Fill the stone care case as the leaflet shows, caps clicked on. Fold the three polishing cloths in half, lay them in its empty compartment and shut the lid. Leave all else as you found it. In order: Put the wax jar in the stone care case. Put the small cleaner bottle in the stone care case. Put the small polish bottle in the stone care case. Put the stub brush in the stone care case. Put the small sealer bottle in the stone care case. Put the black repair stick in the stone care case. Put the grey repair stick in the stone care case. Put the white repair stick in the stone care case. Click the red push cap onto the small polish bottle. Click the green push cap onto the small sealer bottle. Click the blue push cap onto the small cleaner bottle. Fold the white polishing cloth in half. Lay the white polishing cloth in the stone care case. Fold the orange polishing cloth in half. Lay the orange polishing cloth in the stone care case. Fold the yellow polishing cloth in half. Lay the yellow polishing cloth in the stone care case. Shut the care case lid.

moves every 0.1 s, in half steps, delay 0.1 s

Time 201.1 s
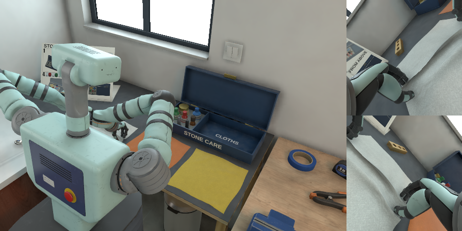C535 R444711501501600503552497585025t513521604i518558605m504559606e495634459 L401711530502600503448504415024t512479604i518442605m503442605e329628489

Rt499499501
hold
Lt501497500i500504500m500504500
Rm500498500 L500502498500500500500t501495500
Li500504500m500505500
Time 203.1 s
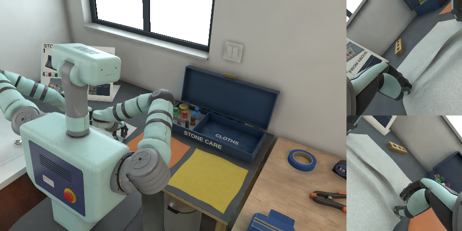C535 R444711501501600503552497585025t513521604i518558605m504558605e495634459 L401712530502600503447504415000t511467602i517464603m504457604e329629489

Li498516490
Lt506474487i498517490m502513495
hold
Lt507473486i497515490m502513494
Lt506472486m502513494
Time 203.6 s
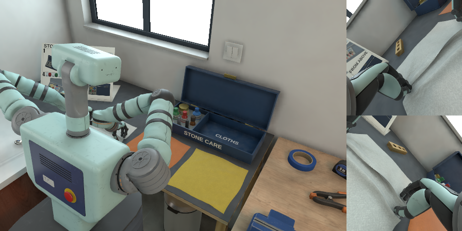C535 R444711501501600503552497585025t513521604i518558605m504558605e495634459 L401711530502600503447504415000t510468603i517467602m504458605e329629488

hold
Rm499500500
Lt506471485m502514493
hold
hold
hold
Rm501500500
hold
Rt497497501
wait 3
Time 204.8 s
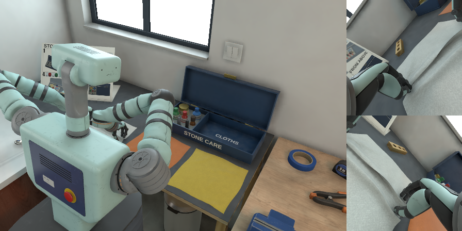C535 R444711501501600503552497585025t513520604i518558605m504558605e495634459 L401711530502600503447504415000t510467603i517467602m503458605e329629488

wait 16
Rt498496500
hold
hold
hold
hold
hold
hold
Rt497493501i500503500m500503500
Rt497492501
hold
Rt497492501
Rt498491501
R501504496
Rt499499500i500496500m500497500
R499502496t500509498i499494499m500497499
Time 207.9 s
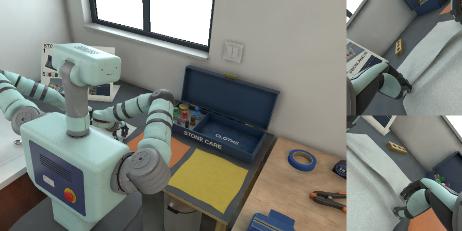C535 R445711501501600503552497585029t513519604i518561605m504561605e495634459 L401711530502600503447504415000t510467603i517467602m503458605e328629488

Rt502521494i499487497m500493498
Rt503530489i499483495m500490497
R502502498t504532485i499481493m500489496
Rt502519490m500491497
Rt502513494i500488496m500494499
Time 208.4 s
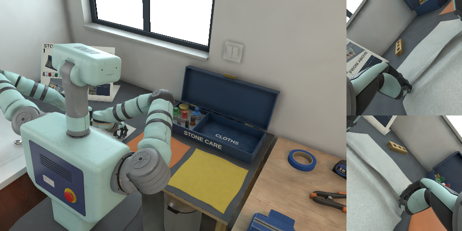C535 R444712501502600503552496585000t514539599i516549603m504551603e495635459 L401711530502600503447504415000t510467603i517467602m503458605e328629488

R500500498t501507498i501492498m500497500
Rt501503500i501495499m500498500
R502502498t500499501i501497499m500499500
Rt500498501i500497499
Rt499498502i500498500m500499501
Rt500505499i500494499m500497500
R500502498t502517492i500486495m500493498
Rt504527483i499479490m500489495
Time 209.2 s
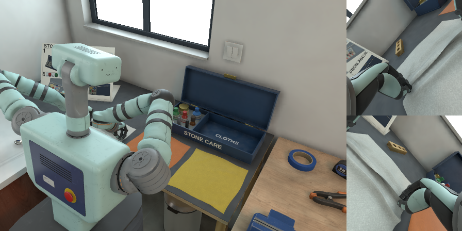C535 R445712501502600503552496585000t514537602i518548604m503549604e495634459 L401711530502600503447504415000t510467603i517467602m503458605e329629488

Rt504528482i499479489
Rm501490495
R500502498
Rt504527482i499479489m501492496
hold
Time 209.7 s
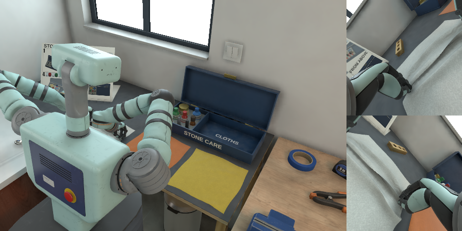C535 R444712501502600503552496585000t514538601i517548604m503545603e495635459 L401711530502600503447504415000t510467603i517467602m503458605e329629488

hold
Ri499478489
Rt504528483
hold
Rt504528482
Ri499477488m502493497
hold
R502500498 L500500498
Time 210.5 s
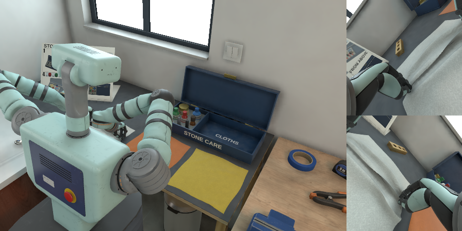C535 R444711501502600503552496585000t514539602i518548604m504544603e495634459 L401711530502600503447504415000t510467603i517467602m503458606e329629488

R502494500498500500500m500492496 L500492498498500500500
R500486500 L500484498
R500480498 L499480496498500500500m502515492
R501478496498500502500t504528482m500492496 L499478494m502515492
R501478496 L501478496
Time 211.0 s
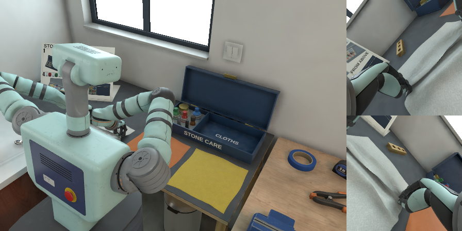C535 R444708501501600502552498585000t514539602i518548604m503543603e496632459 L401708530502600502447502415000t510461601i517469601m503460605e326631486

R502480498i499476488 L502478498498500502500t507478487
R502482498 L500482498
R500490498498502500500t504528481m502493496 L500488498t506480489i499509494m501510493
Ri499475487 Li499508495m501508493
R499498496500500500500m501492496
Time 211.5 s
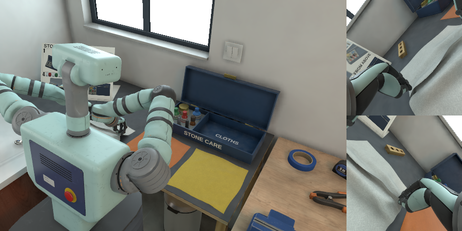C535 R444705501501600501553499585000t514540602i517548605m504543603e496630459 L401705530501600501447501415000t510461601i517468601m504459606e325632485

Lt506480489m500509494
R502496498 Lt504488494i500504498m500507496
Rt504528481 Lt503495498i501499501m498504498
R499498496 Lt502504501i503495502m497502499
Lt502506502i503494503m499501500
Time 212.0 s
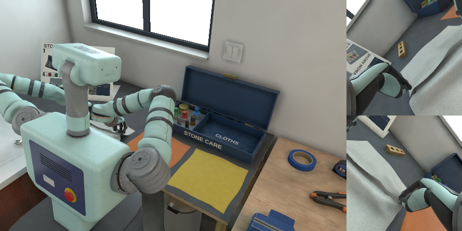C535 R444705501501600501553499585000t514541601i518548605m502540602e496630459 L401705530501600501447501415000t510461601i518465603m503457606e325632485

R502502498t504528481 Lt501507502i503493503m500498501
R504506499 Li502491503m500496500
R504508499 L502496498t501512502i503486503m500488501
R502506498 L502496500t501504502i501492502m500496500
R502506498 Lt501507501i499490500m500493500
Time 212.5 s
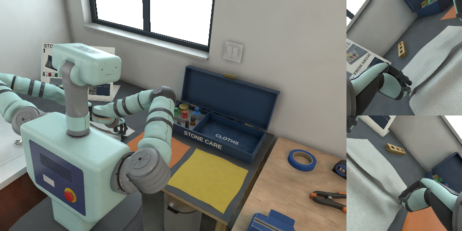C535 R445707501501600501553499585000t514541601i518548605m502540602e496631459 L401705530501600501447501415007t511471603i521453606m503449607e325632485

R504508497 L500496498498500500500t501502501i499496500m500499499
R504508497498500502500 Lt501508500i499492499m500493499
R502506500 L502496498t501511500i499488499m500489499
R502502500500500500500 Lt501516500i499484499m500484499
Lt501516500i499484500m501484500
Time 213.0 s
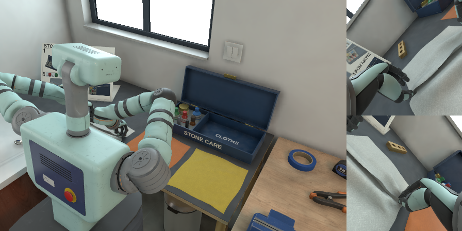C535 R445710502500600500553500585000t514541601i518548605m502540602e496633459 L401705530500600500447500415031t512482604i519439605m503439605e325631485

Li499489500m501490500
hold
hold
hold
L501498496
hold
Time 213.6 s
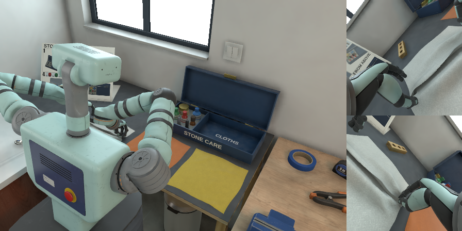C535 R445710502500600500553500585000t514541601i518548605m502540602e496633459 L401705530500600500447500415052t513493604i518428605m504429605e325631485

hold
hold
Rt503524485i499478489m502497498
Rt500503498i500495497m501509502
Rt499476503i500516500m500524503
Rt498466503i500523500m500526503
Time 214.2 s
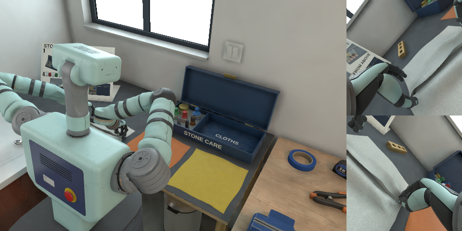C535 R445710502500600500553500585000t514538602i518551605m503548603e496633459 L401705530500600500447500415052t513493604i518428605m504429605e325631485

Rt499464502i500524500m501524502
Rt499480500i500513500m501514500
Rt500493500i500504500m501506500
Rm500502500
Rt500501500i500499500
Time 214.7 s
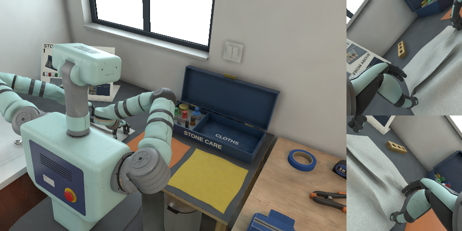C535 R445710502500600500553500585053t513506605i518572606m504572605e496633459 L401705530500600500447500415052t513493604i518428605m504429605e325631485

hold
hold
hold
R501492496 L502496500500500502500
R502486498 L504494501
R500480498 L507494503498500502500
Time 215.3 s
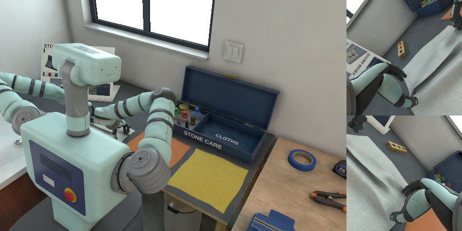C535 R445709502500600500553500585052t513507604i518571605m504572605e497632459 L402705530500600500447500415052t513493604i518428605m504429605e326631486

R500476498 L507494505496502503500
R500476500 L507494507496502503500
R501478504 L507494507
R502484510496500503500 L507494507498500502500
R502492512495500505500 L507494507496500503500
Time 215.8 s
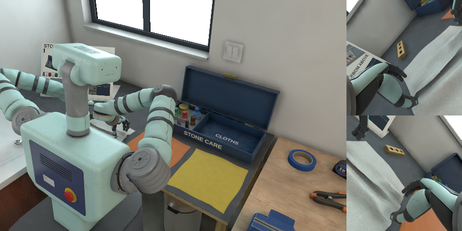C535 R445704503500600500553500585052t513507604i518572605m504572605e497629458 L403704533498600497447496415052t513493604i518428605m504429605e330627489

R504496514495502505500 L507494505496500503500
R504498514494502503500 L507494503
R502498510496500503500 L504494501
R499498506498500502500 L502496500498500500500
hold
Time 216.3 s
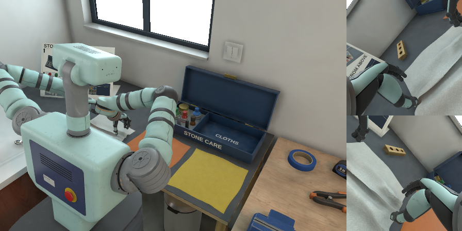C535 R446704507496600494553507584052t513507604i518572605m504572605e498631459 L405703534496600495447493416052t513493604i518428605m504429605e332625491

L502496498
hold
hold
R504498499498500500500 L502498500500500502500
R505500503496500503500 L505500503498500502500
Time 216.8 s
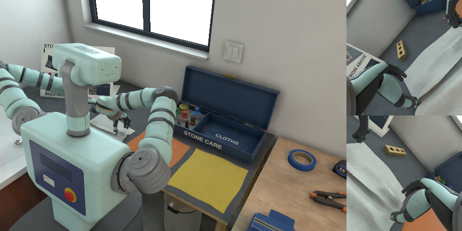C535 R446704507496600494553507584052t513507604i518572605m504572605e498631459 L405704535496600494447492416052t513493604i518428605m504429605e333625492

R505504509495500505500 L509502509494500503500
R508506511493500505500 L512504510493500505500
R510504511493500505500 L512504510493502505500
R507506509493500505500 L512504510493500505500
R505508507494500503500 L509506507
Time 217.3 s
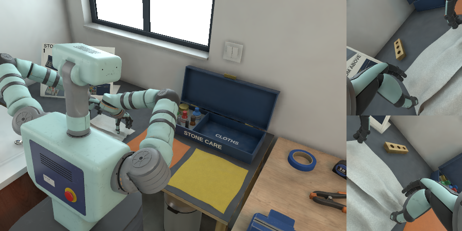C535 R447706510492599487553516584052t513507604i518572605m504572605e499635459 L408706538491599487447484417052t513493604i518428605m504429605e342619497

R503508504 L507508503498500502500
R502508500 L502508500
R502508498 L502508498
R501506496 L500506498500500500500
R499502496 L500502498
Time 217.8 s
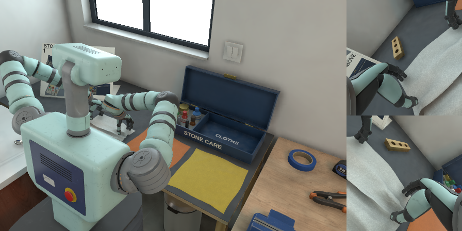C535 R448709511491599486553517583052t513507604i518572605m504572605e499637459 L409709539490599486447483417052t513493604i518428605m504429605e346618499

R500500498
L501498496
hold
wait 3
R501498496 L500498498
L499500496
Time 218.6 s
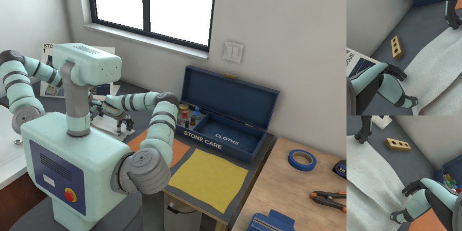C535 R448709511491599486553517583052t513507604i518572605m504572605e499637459 L409709539490599486447483417052t513493604i518428605m504429605e346618499

L499500496
R500498498 L499500496
R500500498 L500500498
R502500502 L502500500
R507500505 L505500503i499500500
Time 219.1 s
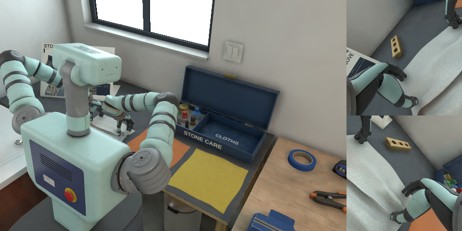C535 R448710511491599486553517583052t513507604i518571605m503572605e499638459 L409710539490599486447483417052t513493604i518429605m504429605e347618499

R510502511 L507500509
R510502515 L508500511m500498500
R512502514i500503500 L508500511i500497500
R513504516i500505500m500503500 L508500513
R513504516 L510502513i500495500m499497501
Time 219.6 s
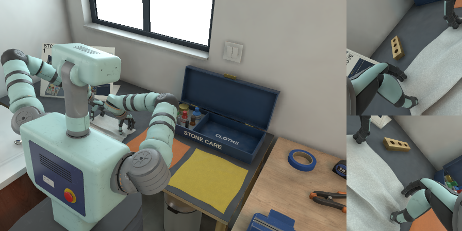C535 R450710515491599486553517583049t513507604i518568605m504569605e499639459 L410710541490599486447483417050t513493604i517432605m504430605e351617501

R513504516i500508500 L510502513i500494500
R515504518i500509500m500505501 L510502513i500493500m499496501
R515504518i500510500 L510502513i500492500m500495501
R515506518i500511500 L508504515m500494501
R515506518i500512500m500506501 L508504513i501491500
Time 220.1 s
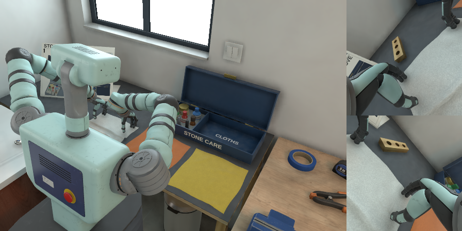C535 R452710519491599486553517583048t513507604i517567605m503569605e499640459 L412710544490599486447483417050t513493604i517432605m503431605e355617503

R515506518i501513500m500507501 L510502515m500493501
R515506520i501513499 L510502515i501490500m500492501
Ri501514499m500507501 L508504511
R507504505i501514499m500507501 Li501491499
Ri501513499m500508501 Lm501493500
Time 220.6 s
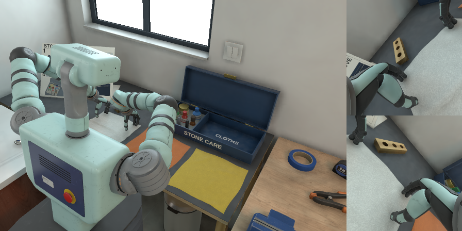C535 R455710522491599486553516583050t513507604i518570605m504570605e498641460 L414710547491599487447484417052t513493604i518430606m503429605e358616504

Ri501511499
R505506503
hold
Li500493500
R504504501t500499500i500508500m500507501 L502502502m500494501
R504498501496500503500 L502496502498500500500
R504488501m500507501 L500488500496500501500t500501501
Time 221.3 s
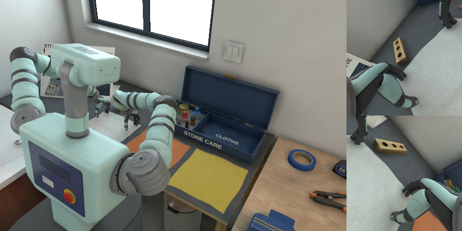C535 R455710522491599486553516583055t513507604i518575605m503573605e498641460 L414710547491599487447484417055t513493604i518425605m504426605e357616504

R504478499t500499500 L500478498
R498470490i500497500m500501500 L496470490i500504500m499501500
R490476475504500497500i500493500m500496499 L489474479504500497500i500506500m500504499
R485486466507500495500i500492500m500495499 L483484470507500495500m500505499
R482494464509500495500m500495499 L479492467509500495500
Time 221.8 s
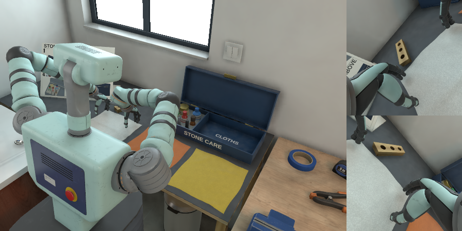C535 R454705520492599487553515584058t513506604i518576605m503576606e500635459 L413705546492599487447484417057t512494605i518425605m503425605e350616500

R482498464509500495500 L479498469509500495500m500502500
R482498464509500495500m500499500 L481500469509498493500i500501500
R484500464509500495500 L481498467509498493500
R482498462509498493500 L479498467511500494500
R482498462509498493500 L479498467511500494500
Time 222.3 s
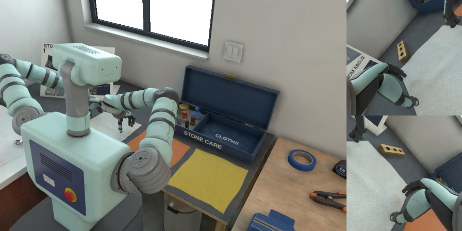C535 R449705511497600497553504585054t513506604i518573605m503573605e497631459 L407705538498600496447496415055t512494605i518427605m504427605e335624493

R485502466509500495500 L481502471507500495500
R488508474508500497500e488504502 L486508478505500495500
R493516483e492514503 L494516487504500497500
R499520492500500498500e494518503 L499518494
R502516498 L501514496
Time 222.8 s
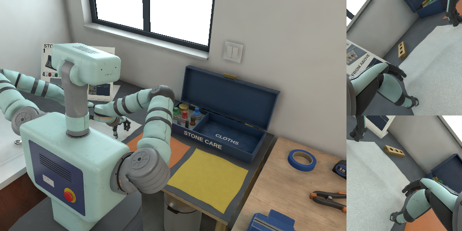C535 R445708505501600503553497585055t513506604i518573605m503573605e495632459 L403708532502600503447504415055t512494605i518427605m504427605e330627490

R500510498 L501508496
L499504496
R499498496
hold
hold
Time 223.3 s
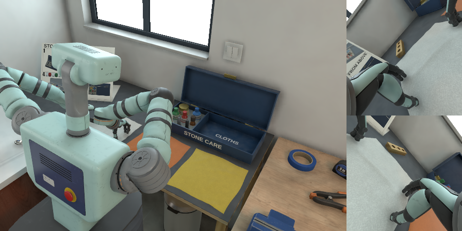C535 R445710505502600503553497585055t513506604i518573605m503573605e494633459 L403711532502600503447503415055t512494605i518427605m504427605e332626491

R502498498
R502500498 L500498498
R500502498
R499502496 L500500498
R501502496
R502504498 L500500498
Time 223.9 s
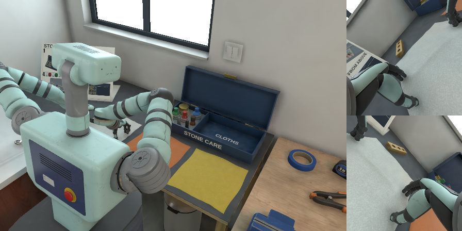C535 R445711505502600502553497585054t512507604i518573605m503573605e494633459 L403711532502600503447503415055t512494605i518427605m504427605e332626491

L502500498
R500502498 Lt500499499
L500500498t501499499
hold
R502500498t501503500i500497500m500497500 Lt502497500i500503500m500503500
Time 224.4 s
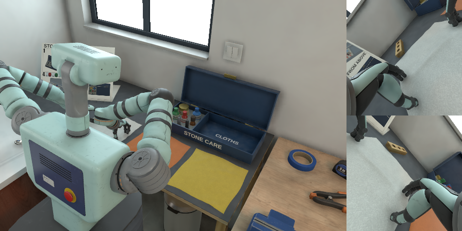C535 R445711505502600502553497585054t512506604i518573605m503573605e494633459 L403711532502600502447503415055t511495604i518427605m504427605e333625492

Rt501507500i500495500m500498500 Lt502492500i499505500m500502500
Rt501517499i500489500m500495500 L500500498t502482499i499512499m500506499
Rt502527496i499484499m500492499 Lt503472496i499517498m500508499
Rt500504500i500498500m500498500 L500498500t503469494i500517497m500510498
R502500500t500506499i500495499m500494499 Lt503474494i500512498m500509499
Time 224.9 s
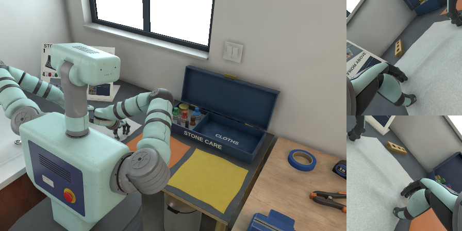C535 R445711505502600502553497585026t514524603i517559605m504566605e494634459 L403712532502600502447503415021t513474602i517444603m504436604e333625492

Rt500504499i500495499m500494499 L500498500t501491498m500507499
R499500496t500502500i500494500m500495500 Lt500502502i500501501m500505501
Rt500500501i500498500 L499498494t499507504i500498502
Rm500499501 Lt499507503
Rm500498500 Lt499505502
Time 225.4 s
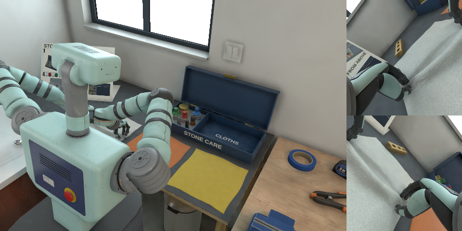C535 R445711505502600503553497585022t513524603i518556604m504561605e494633459 L403712532502600503447504415012t514469602i517448604m504442604e333625492

R502502498t500497501i500501501 L500500498t499504502i500499501
Rm500499500
Rt500496501i500502501m500501501 Lt499507502i500496501m500500501
Rt499492501i500505500m500503501 Lt499512502i501491501m500496501
R500500498t499490501i500507500m500505500 Lt499516502i501488501m500493501
Rt499489501m500505500 Lt499516501i500489500m500492500
Rt499489501m500504500 Lt500518501i500490500m500492500
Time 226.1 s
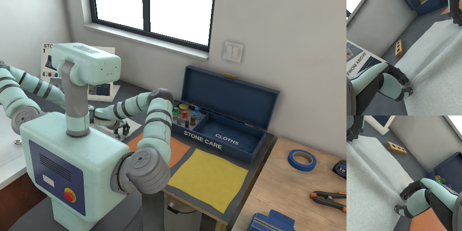C535 R446711505502600502553497585028t513522604i518563605m504563605e494633459 L404712532502600503447504415021t513473603i518440605m504440605e333625492

Rt499488501 L497500496t500518501i500493500m500494500
Rt499487501 Lt500519501
Rt500493501i500498500m500497500 Lt500510502i500501500m500501501
R499502494t500501501m500499500 L497498494t500498501i500504500m500501500
Rt501508499i500494499m500497499 Lt501485497i500512498m500505499
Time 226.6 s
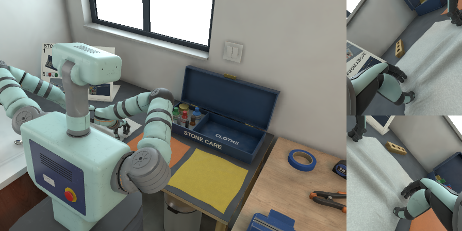C535 R446711505502600502553497585033t513518604i518564605m504564605e494633459 L404711533502600503447503415036t513482603i518433605m504434605e333625492

Rt501513497i500491498m500496499 L497500496t502474492i499518496m500509498
R502500498t501514496i500490498m500495499 Lt504468487i499521494m500512497
Rt502519494i500489497m500493498 Lt503478491m500510498
R502500500t501512497i500493499m500495499 L502498498t501493498i500506499
Rt500502500i500498500m500497500 L501498496t500499501i500503500m500501501
